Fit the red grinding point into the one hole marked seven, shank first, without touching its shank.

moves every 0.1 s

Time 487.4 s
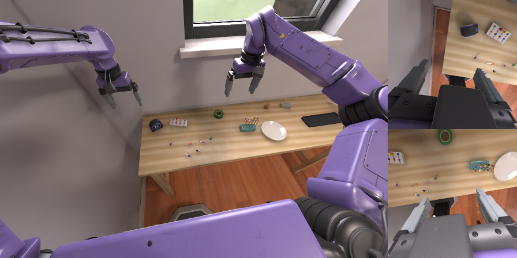C554 R547586359500600500599500517094e605554302 L434594349500600500599500517094e426515268

L500500500500500500460
L502501501500500500460
L504503503501501500460
L509508506501502500460
L515513509502502500460
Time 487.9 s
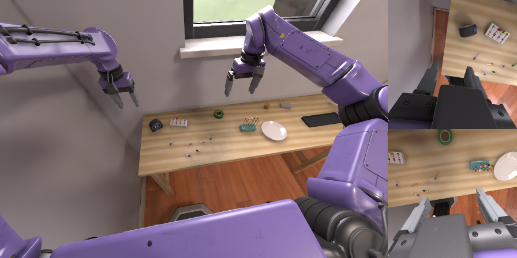C554 R548586359500600500599500517094e605554302 L435595350500600501599500516052e426516269

L522519514503503500500
R500500500 L528523518505504500500
L534528522506505500500
L538532525506506500500
L541535527507506500500
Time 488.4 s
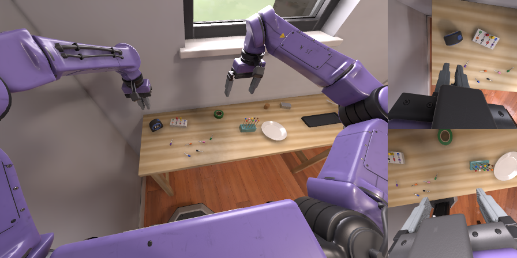C554 R547586359500600500599500517094e605554302 L449606358500600507600499509014e432521276

L542536528507507500500
L543536528507507500500
L542535528507507500500
L540536526507506500500
L536538525507506500500
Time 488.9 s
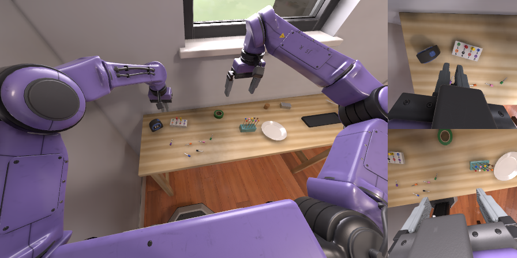C554 R547586359500600500599500517094e605554302 L466622370501599516600499499014e443533286

L530538521507506500500
L524537518507506500500
L517533514506505500500
L511528510505504500500
L505521507
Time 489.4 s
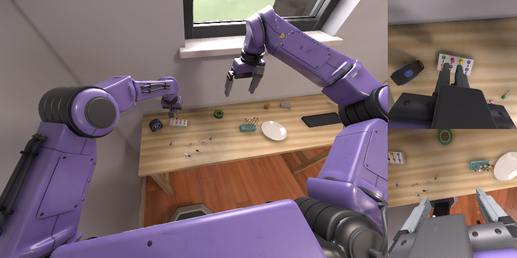C554 R547586359500600500599500517094e605554302 L475637377502597524600500492014e450545292

L502515504503502500500
L500509502
hold
hold
hold
L500501500
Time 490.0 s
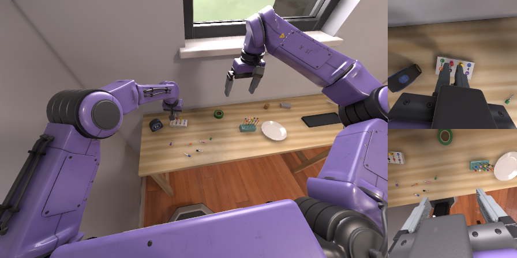C554 R547586359500600500599500517094e605554302 L475640378503597526600500490014e450547293

L500503501
L499506501500501500500
L499510502500502500500
L499514502
L500517503500502500500
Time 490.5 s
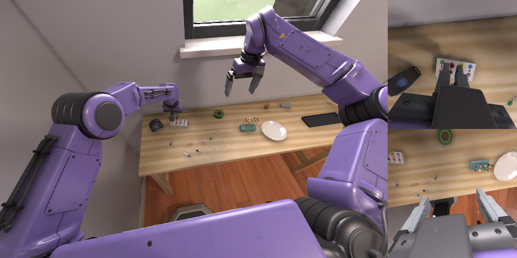C554 R547586359500600500599500517094e605554302 L475643378503597526599500489014e450549294

L500518503
L500516502
L500513501
L500509501
hold
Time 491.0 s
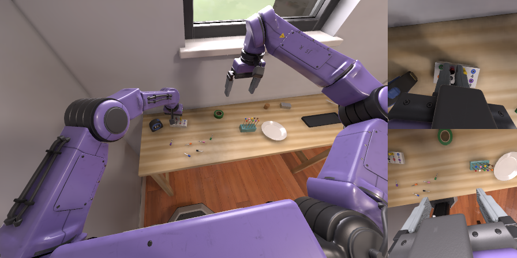C554 R547586359500600500599500517094e605554302 L475649379503597526599500488014e450555296

L500503500
hold
hold
L500500500500500500496
hold
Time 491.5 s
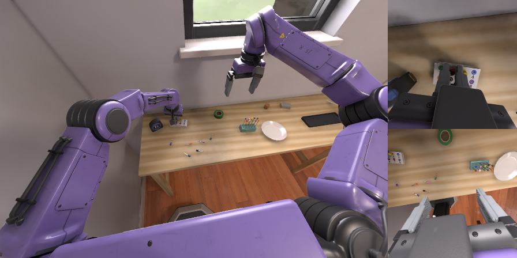C554 R547586359500600500599500517094e605554302 L475650379503597526599500488010e451555296

L500499500500500500497
hold
hold
hold
L500500500500500500497
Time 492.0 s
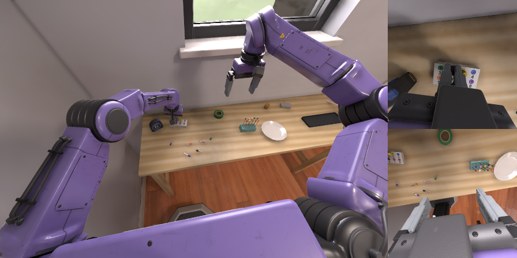C554 R547586359500600500599500517094e605554302 L475650379503597526599500488009e451555296

hold
hold
L500499500
L500497500
L500493500
L500490499
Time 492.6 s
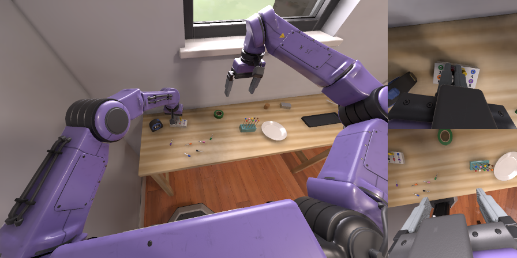C554 R547587359500600500599500517094e605554302 L475649379503597526599500488008e451555296

L500487499
L500487499
L501487499
L502490497
L506494493e498492498
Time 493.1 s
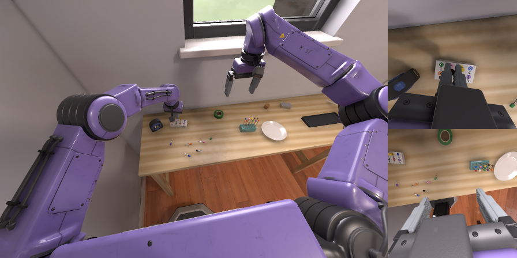C554 R547587359500600500599500517094e605554302 L476644379503597526599500488008e450551295

L509496490e498491497
L511500487e498492498
L511502487
L509504489
L507504492
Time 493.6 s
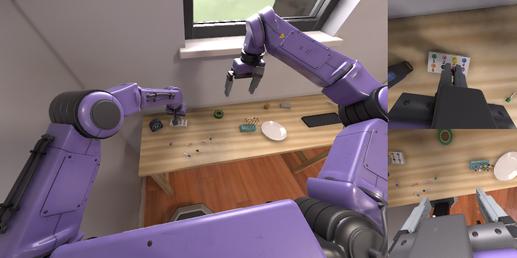C554 R547587359500600500599500517094e605554302 L480644374503597526599500488008e450547294

L504504496
L501503498
hold
hold
L500501500
hold
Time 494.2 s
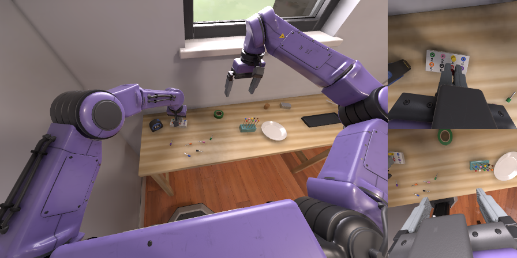C554 R547587359500600500599500517094e605554302 L481645373503597526599500488008e451547293

hold
hold
L500501499
Le496502502
L501503499
L501505499
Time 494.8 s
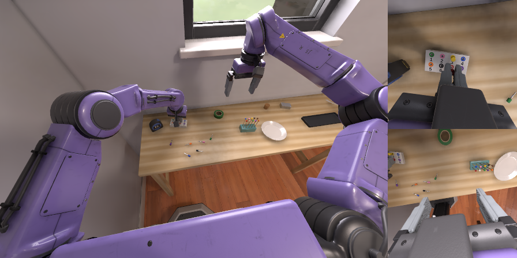C554 R547587359500600500599500517094e605554302 L481646373503597526599500488008e450548294

L500506500
L500506500
L500507500
L500508500
L500507500
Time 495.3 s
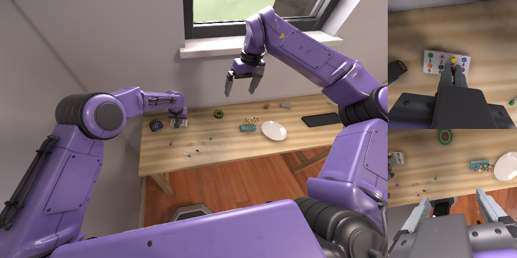C554 R547587359500600500599500517094e605554302 L481649373503597526599500488008e451550294

L499506500
L500505500
L500504500
L500502500
hold
hold
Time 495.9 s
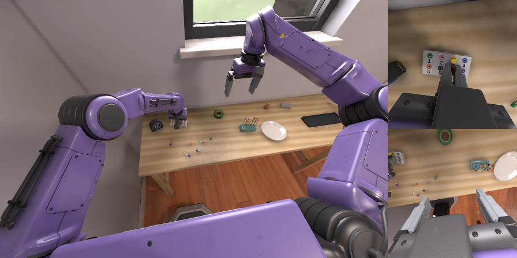C554 R547587359500600500599500517094e605554302 L481650373503597526599500488008e451551295

L500502500499500500504
hold
hold
L500498500
L500495499
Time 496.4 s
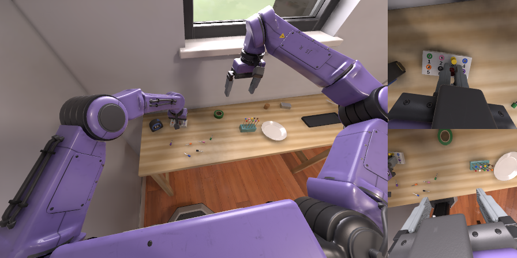C554 R547587359500600500599500517094e605554302 L481651373503597525599500488012e451551295

L500491498
L499486498e495490497
L499481498e494487496
L499475496
L500469494
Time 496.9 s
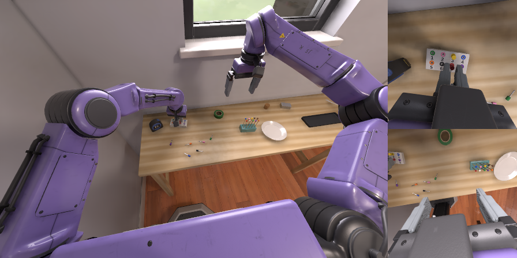C554 R547587359500600500599500517094e605554302 L481643372503597525599500488012e449547293

L499465493
L499464493
L499469494500500500500
L499477495
L500486497
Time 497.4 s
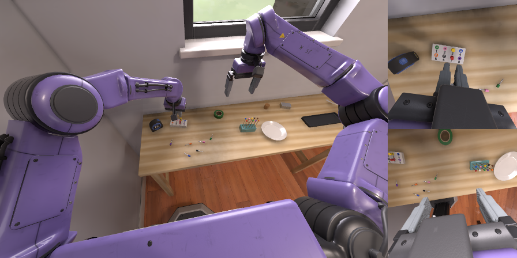C554 R547586359500600500599500517094e605554302 L480630369503597526599500488012e448537289

hold
L500497500
hold
hold
hold
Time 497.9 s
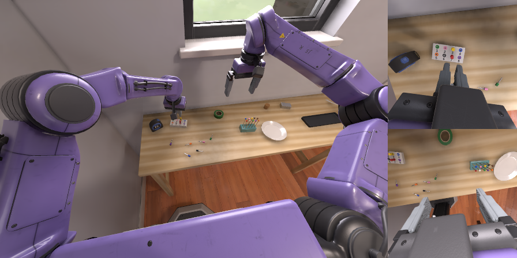C554 R547587359500600500599500517094e605554302 L480629369503597525599500488012e447536288

hold
hold
hold
hold
hold
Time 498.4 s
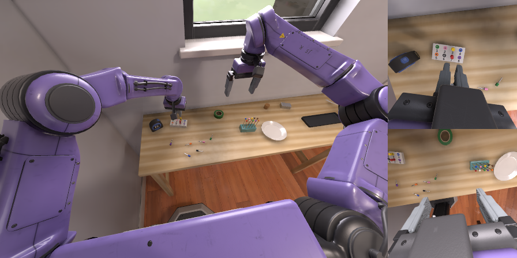C554 R547587359500600500599500517094e605554302 L480629369503597525599500488012e447536288

done
